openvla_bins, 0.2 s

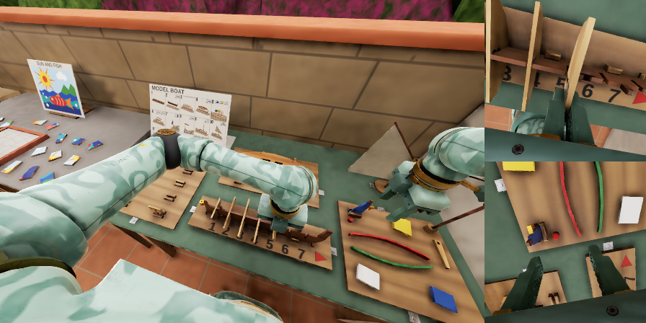R 397 121 436, 0 68 74, -28 71 -65, 55. L 97 187 469, 0 68 74, 96 21 -19, 4. Base. Head 17 47. Camera 572, 0 -68 -73

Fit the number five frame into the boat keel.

128 128 128 128 128 128 127 127 130 131 128 128 128 1 128 128 128 128 128
